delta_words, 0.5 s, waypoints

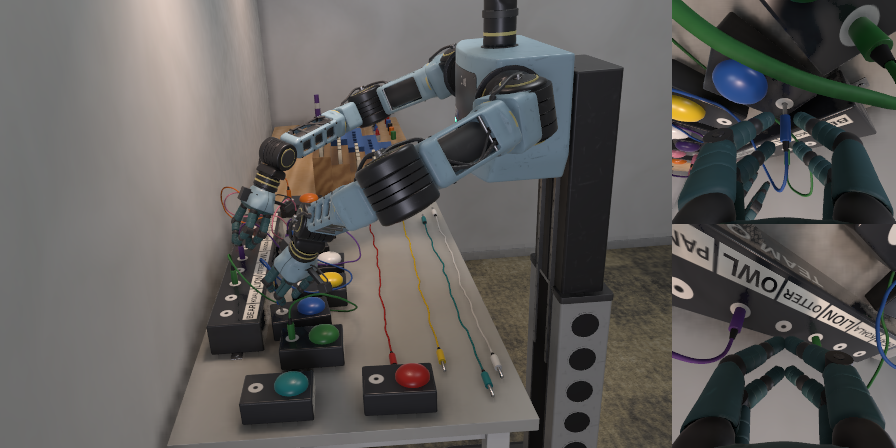R -263 566 1311, -44 85 -27, 51 -1 -86, 0, tips 19 -6 130, 19 7 130, -19 8 130, -19 -7 129. L -156 601 1123, -39 83 40, -70 1 -71, 19, tips 19 18 131, 19 -18 131, -19 -17 131, -19 18 131. Base. Camera 705, -3 38 92, 100 8 0

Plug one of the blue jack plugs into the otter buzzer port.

R up 1 near 1t500502499i500497498m500499500r500502500 L left 2 tipnear 1 close 13t500493500i500506500m500506500r500494500 B500500500
